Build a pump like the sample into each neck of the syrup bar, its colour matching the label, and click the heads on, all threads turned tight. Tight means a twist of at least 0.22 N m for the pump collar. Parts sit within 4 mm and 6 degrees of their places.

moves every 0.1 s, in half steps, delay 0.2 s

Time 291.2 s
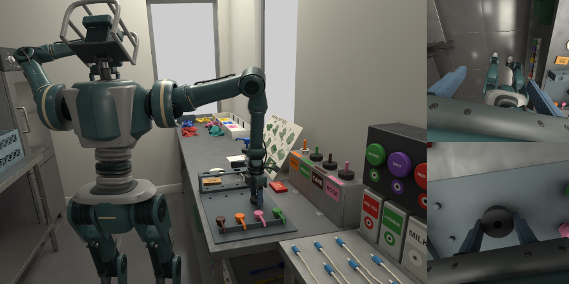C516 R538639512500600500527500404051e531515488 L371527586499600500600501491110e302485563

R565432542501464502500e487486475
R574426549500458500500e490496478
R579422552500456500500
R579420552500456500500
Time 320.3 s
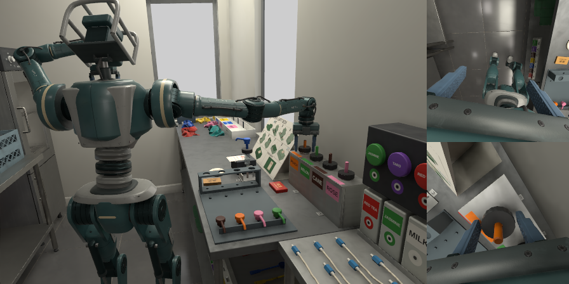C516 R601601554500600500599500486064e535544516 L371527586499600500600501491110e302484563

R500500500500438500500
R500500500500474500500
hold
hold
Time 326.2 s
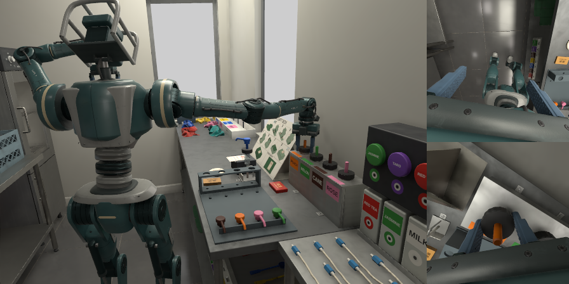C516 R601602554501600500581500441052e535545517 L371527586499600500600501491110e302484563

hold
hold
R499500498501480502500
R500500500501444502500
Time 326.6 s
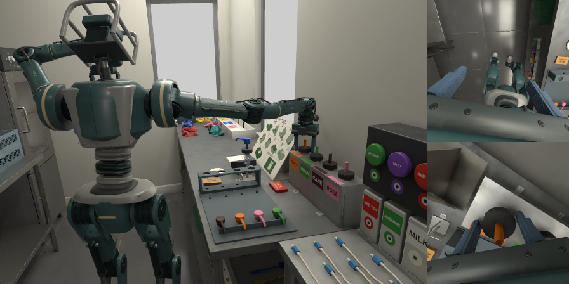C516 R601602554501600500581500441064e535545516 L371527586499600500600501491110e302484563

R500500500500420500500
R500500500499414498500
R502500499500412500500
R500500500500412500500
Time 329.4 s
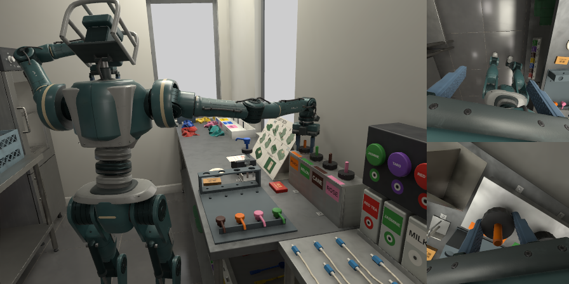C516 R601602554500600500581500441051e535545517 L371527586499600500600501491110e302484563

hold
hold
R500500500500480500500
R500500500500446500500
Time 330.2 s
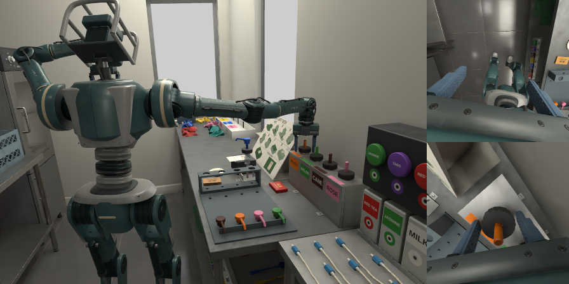C516 R601602554500600500598500481064e535545517 L371527586499600500600501491110e302484563

R500500500500432500500
R500500500500468500500
hold
hold
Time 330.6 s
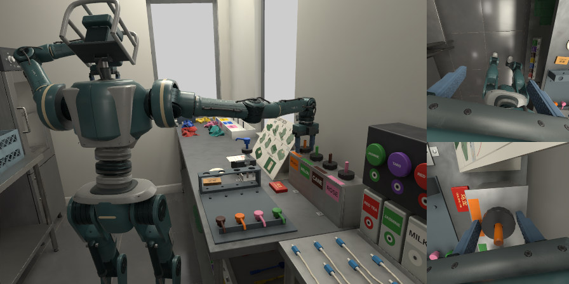C516 R601602554500600500594500535064e535544517 L371527586499600500600501491110e302484563

R500500500500500500484
hold
hold
hold
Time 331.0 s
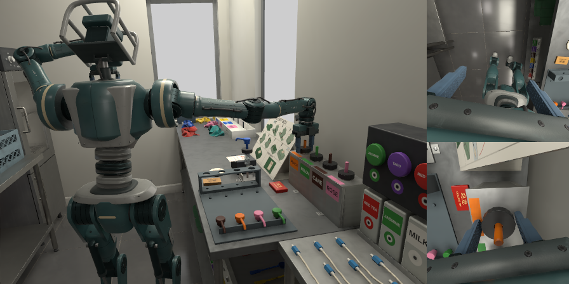C516 R601602554500600500593500536055e535544517 L371527586499600500600501491110e302484563

R500500500500506500500
R500500500500538500500
R500502500500570500500
R498502501500584500500
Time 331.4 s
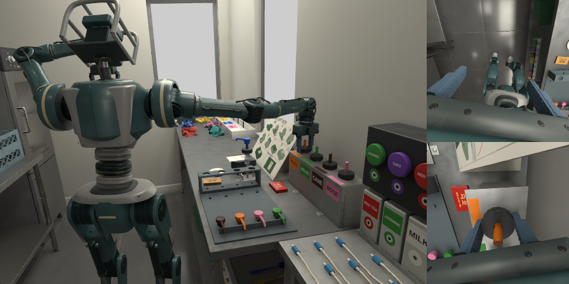C516 R601602554500600500595500531051e535545517 L371527586499600500600501491110e302484563

R498502501500586500500
R498502501501586502500
R498502501500580500500
R498502501498550501500
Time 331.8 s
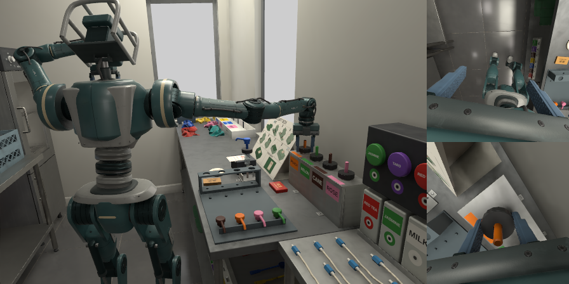C516 R601602554500600500595500469051e535545517 L371527586499600500600501491110e302484563

hold
hold
R497500499500500500500
hold
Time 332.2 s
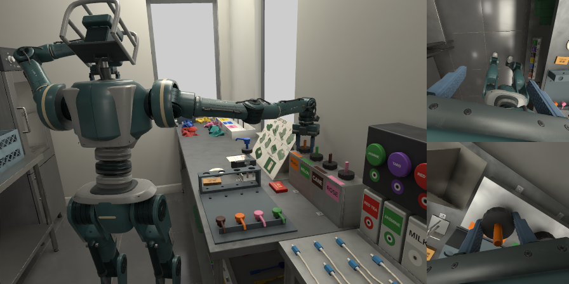C516 R601602554500600500581499441051e535545518 L371527586499600500600501491110e302484563

hold
R500498500500500500500
hold
hold
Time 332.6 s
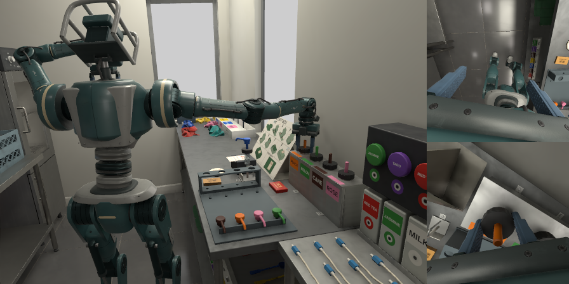C516 R601602554501600500581499441051e535545517 L371527586499600500600501491110e302484563

hold
R500498500500500500513
hold
hold
hold
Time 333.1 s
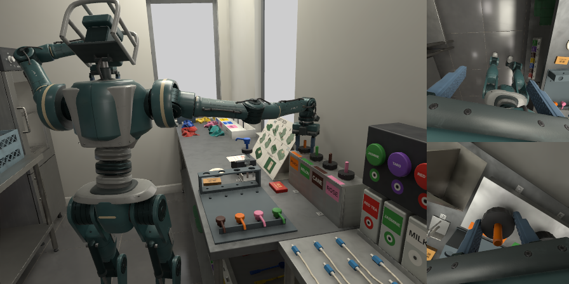C516 R601601554500600500580500441059e535545517 L371527586499600500600501491110e302484563

R500502500500496500500
R498502501500468500500
R498502501501434502500
R499502498501416502500
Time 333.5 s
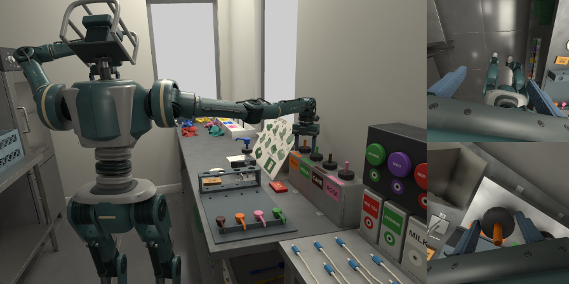C516 R601602554500600500583500444064e535545517 L371527586499600500600501491110e302484563

R500500500502414499500
R500498500502412499500
R500500500500414500500
R500502500500444500500
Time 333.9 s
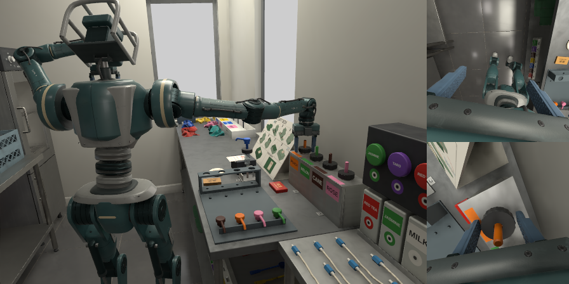C516 R601602554500600500600500503064e535545517 L371527586499600500600501491110e302484563

R500500500500476500500
hold
R500500500
R500500500500502500484
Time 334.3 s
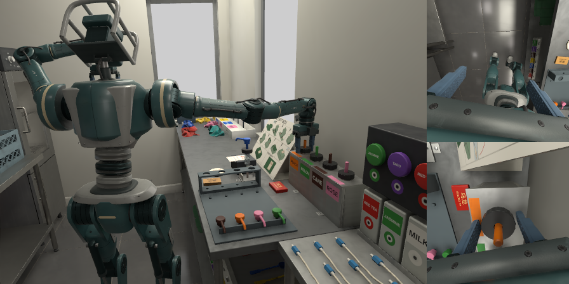C516 R601602553500600500593500537064e535545517 L371527586499600500600501491110e302484563

hold
hold
hold
R498500501500502500500
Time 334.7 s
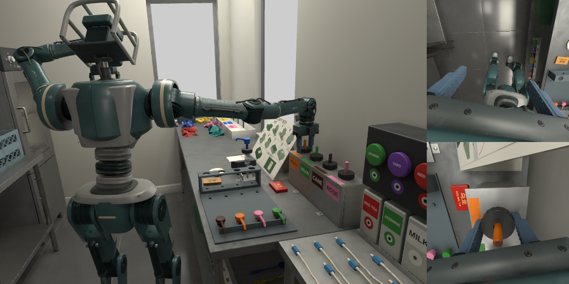C516 R601602554500600500593500537052e535545517 L371527586499600500600501491110e302484563

R498500501500530500500
R498500501500566500500
R498500501500586500500
R498500501500590500500
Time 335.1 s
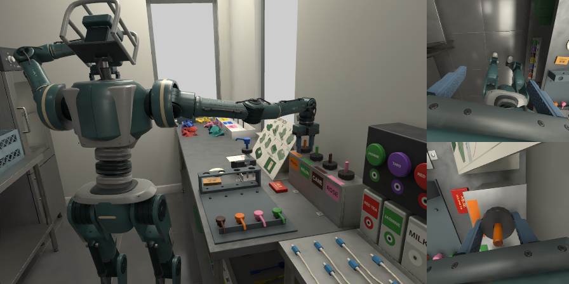C516 R601602554500600500598500521052e535545517 L371527586499600500600501491110e302484563

R498500501498590501500
R498500501498586501500
R498500501500560500500
R498500501500526500500
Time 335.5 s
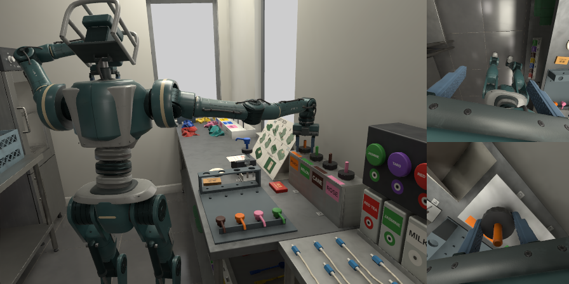C516 R601602554500600500590500456052e535546517 L371527586499600500600501491110e302484563

hold
hold
R498500501500500500512
hold
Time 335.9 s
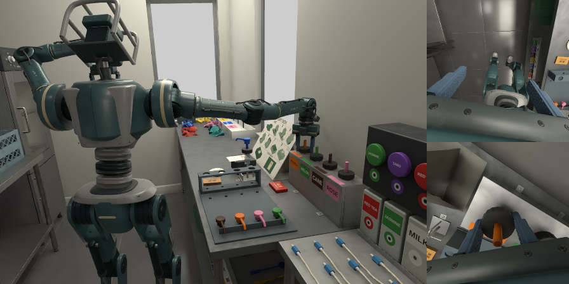C516 R601602554500600500580500440052e535546517 L371527586499600500600501491110e302484563

hold
hold
R502500499500488500500
R502500499500452500500
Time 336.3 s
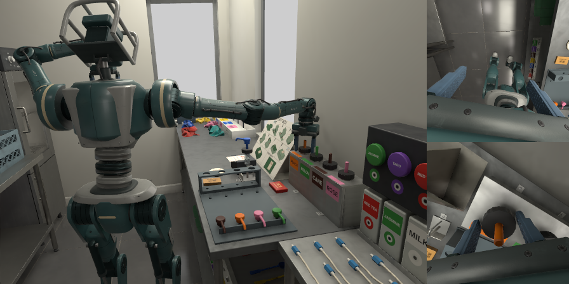C516 R601602554500600500580500440064e535546517 L371527586499600500600501491110e302484563

R500500500500424500500
R500500500500414500500
R500500500500412500500
R500500500502412499500
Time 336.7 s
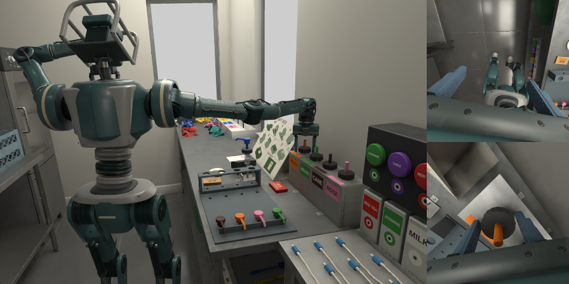C516 R601602554500600500597500477064e535546517 L371527586499600500600501491110e302484563

R500500500502426499500
R500500500500460500500
R500500500
hold
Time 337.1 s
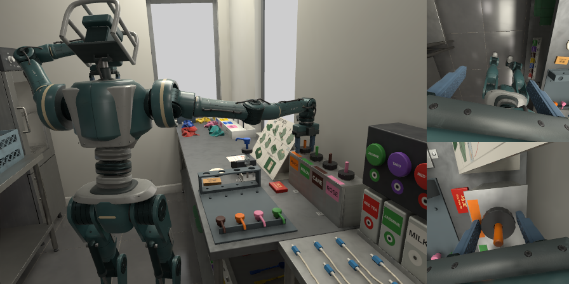C516 R601602554500600500594500534064e535546517 L371527586499600500600501491110e302484563

hold
R500500500500500500485
hold
hold
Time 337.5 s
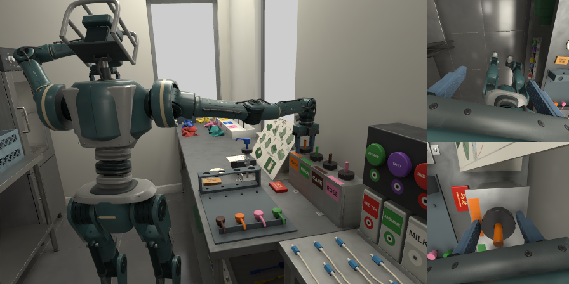C516 R601602554500600500594500535064e535546517 L371527586499600500600501491110e302484563

hold
R500500500500514500500
R500500500500548500500
R500500500500576500500
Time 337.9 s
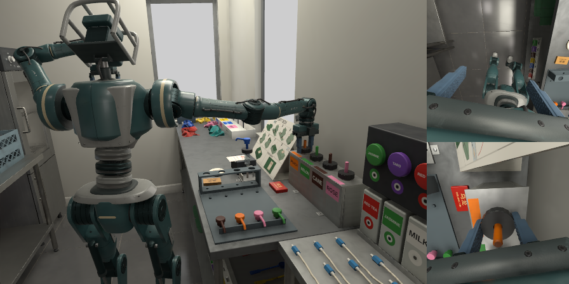C516 R601602554500600500594500534051e535546517 L371527586499600500600501491110e302484563

R498500501498588501500e499496498
R498500501498590501500
R498500501500588500500
R498500501500572500500
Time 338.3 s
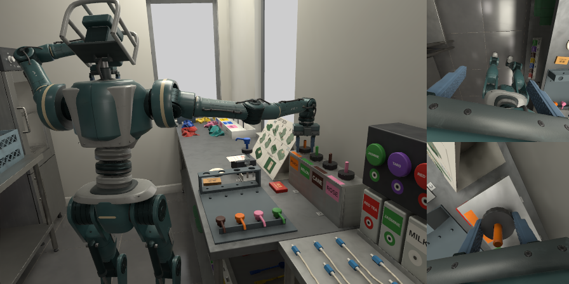C516 R601602554500600500598500478051e535546517 L371527586499600500600501491110e302484563

R497500499498540501500
hold
hold
R500498500500500500500
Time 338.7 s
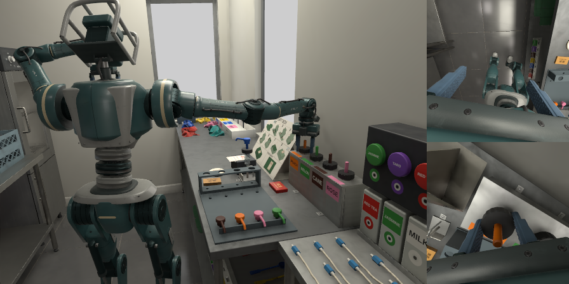C516 R601602554500600500580500440051e535546517 L371527586499600500600501491110e302484563

hold
hold
hold
R500498500500500500513
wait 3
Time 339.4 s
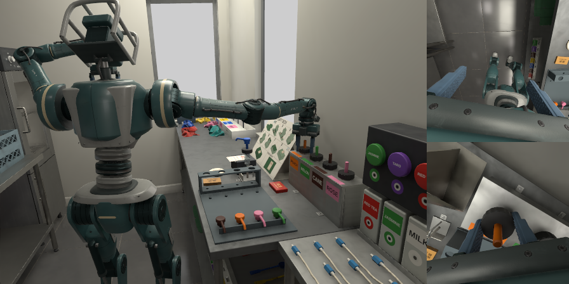C516 R601602554500600500580500440051e535546518 L371527586499600500600501491110e302484563

hold
hold
hold
R498502501500476500500
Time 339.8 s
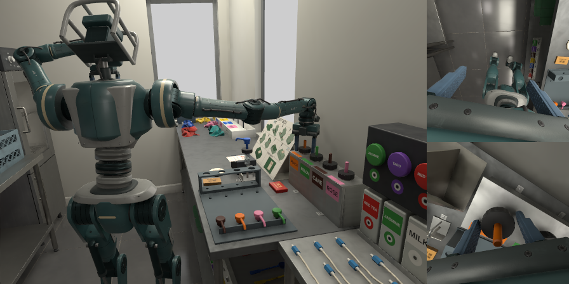C516 R601602554500600500580500440064e535546518 L371527586499600500600501491110e302484563

R498502501500440500500
R499502498500420500500
R499502498500412500500
R500500500500412500500
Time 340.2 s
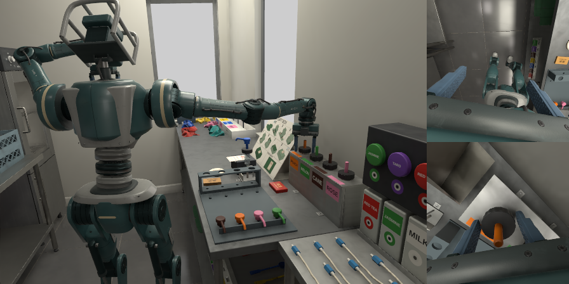C516 R601602554500600500594500465064e535546517 L371527586499600500600501491110e302484563

R500500500500412500500
R500500500502436499500
R500500500502470499500
hold
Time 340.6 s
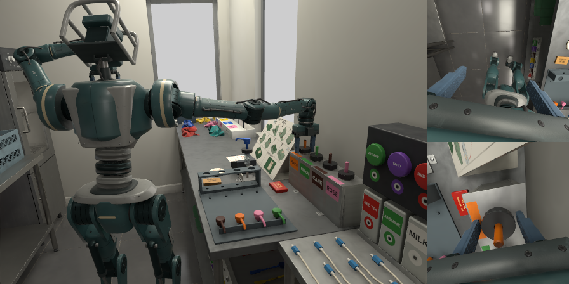C516 R601602554500600500596500529064e535546517 L371527586499600500600501491110e302484563

hold
R500500500498502501484
hold
R500500500500500500500
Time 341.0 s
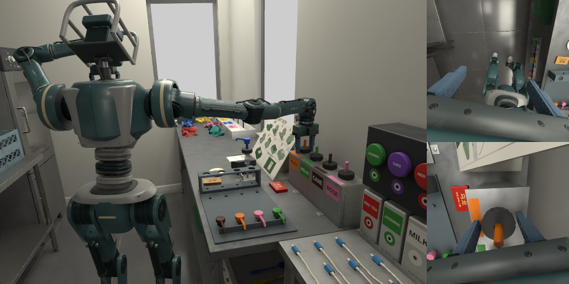C516 R601602554500600500593500536064e535545517 L371527586499600500600501491110e302484563

hold
hold
R498500501500524500500
R498500501500558500500
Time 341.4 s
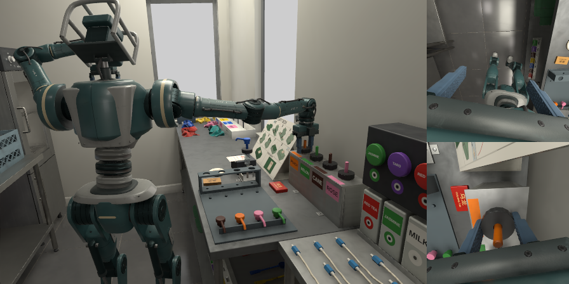C516 R601602554500600500594500535051e535545517 L371527586499600500600501491110e302484563

R498500501500580500500
R498500501500588500500
R498500501498588501500
R498500501498588501500
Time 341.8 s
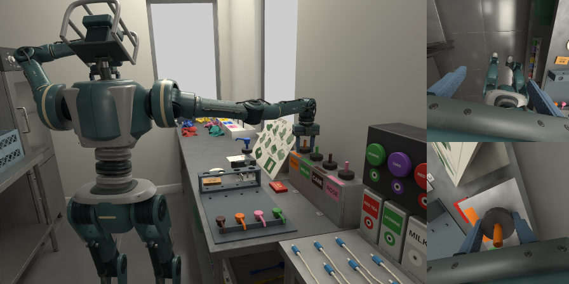C516 R601602554500600500600500492051e535546517 L371527586499600500600501491110e302484563

R498500501500566500500
R497500499500530500500
R497500499500508500500
hold
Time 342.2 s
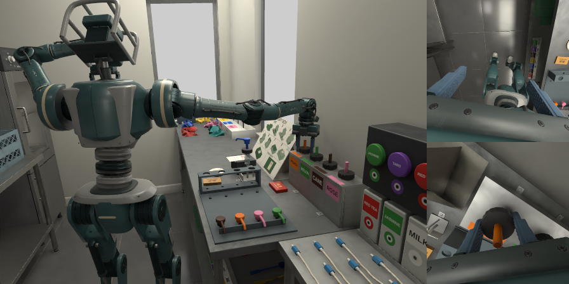C516 R601602554500600500581500442051e535546518 L371527586499600500600501491110e302484563

R500498500
hold
hold
hold
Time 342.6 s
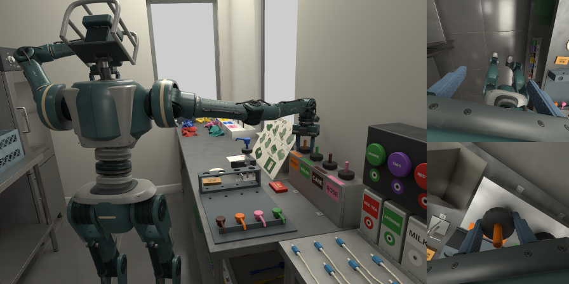C516 R601602554500600500581500441051e535546518 L371527586499600500600501491110e302484563

hold
R500498500500500500513
hold
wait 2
R497502499500484500500
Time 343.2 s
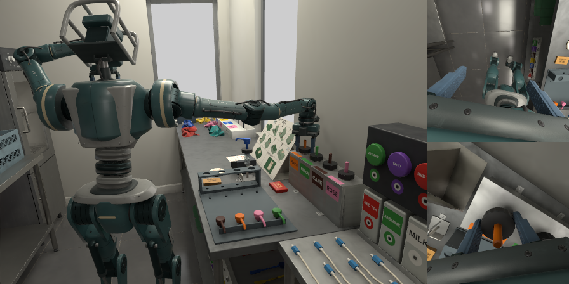C516 R601602554500600500581500441060e535546518 L371527586499600500600501491110e302484563

R498502501500450500500
R500500500500424500500
R500500500500414500500
R500500500500412500500
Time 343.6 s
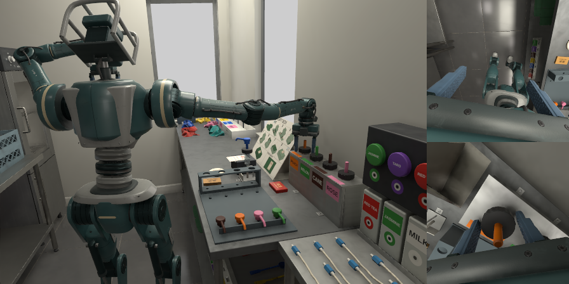C516 R601602554500600500590500456064e535546517 L371527586499600500600501491110e302484563

R500500500502412499500
R500500500502430499500
R500500500500466500500
hold
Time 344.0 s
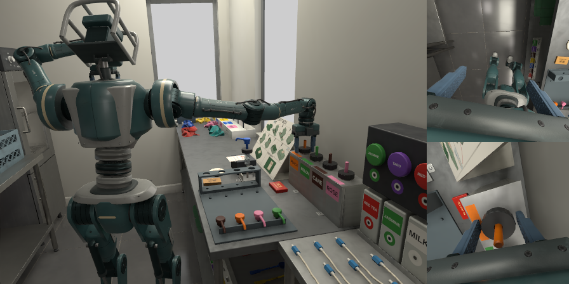C516 R601602554500600500598500520064e535546517 L371527586499600500600501491110e302484563

hold
R500500500500500500500
hold
hold
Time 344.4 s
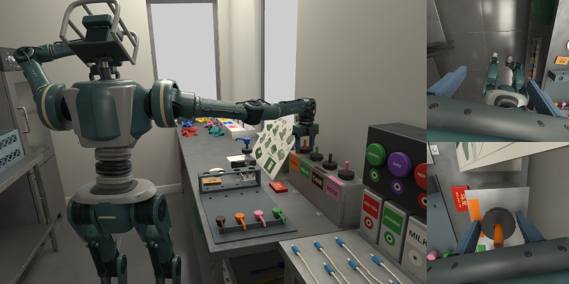C516 R601602554500600500594500535064e535546517 L371527586499600500600501491110e302484563

R500500500500500500484
hold
hold
hold
R499500498500518500500
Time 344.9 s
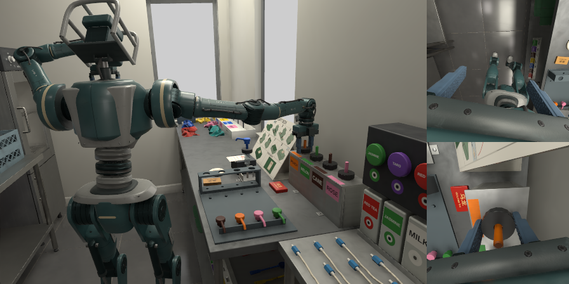C516 R601602554500600500594500535052e535546517 L371527586499600500600501491110e302484563

R499500498500552500500
R499500498498578501500
R499500498498586501500
R497500499498586501500
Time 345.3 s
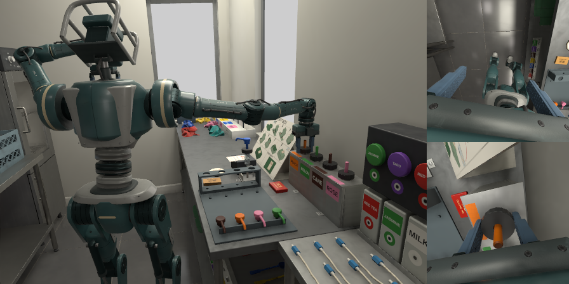C516 R601602554501600500599499510052e535546517 L371527586499600500600501491110e302484563

R497500499499588503500
R497500499499570503500
R497500499500536500500
hold
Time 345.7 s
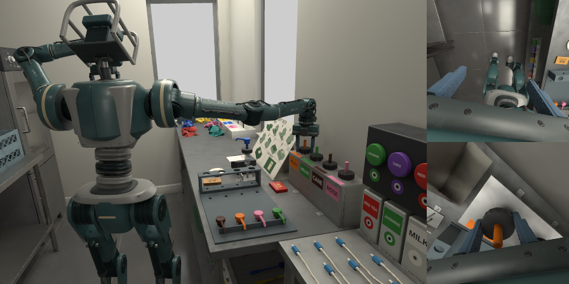C516 R601602554501600500586500448052e535547518 L371527586499600500600501491110e302484563

hold
hold
R500498500500500500500
hold
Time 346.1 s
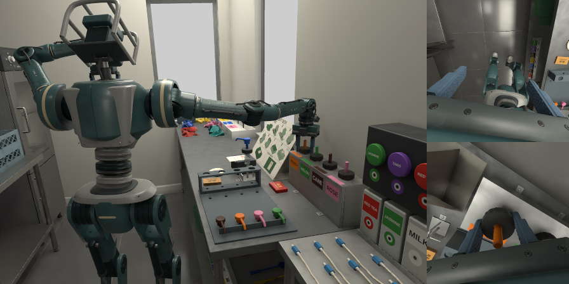C516 R601602554501600500580500440052e535547517 L371527586499600500600501491110e302484563

hold
hold
R497498499500500500512
hold
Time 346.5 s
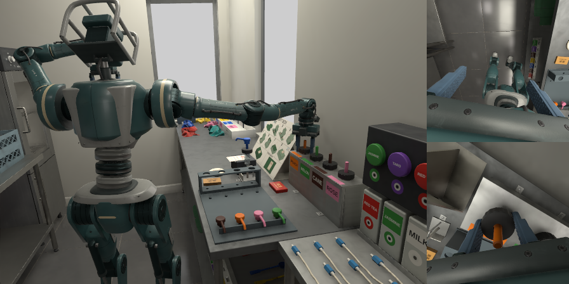C516 R601602554501600500580500440052e535547518 L371527586499600500600501491110e302484563

hold
hold
R501502502500488500500
R500502500501454502500
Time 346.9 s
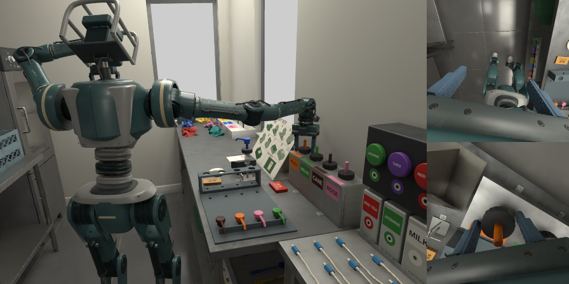C516 R601602554501600500580499440064e535547517 L371527586499600500600501491110e302484563

R498502501501424502500
R498500501500412500500
R500500500500412500500
R502500499500412500500
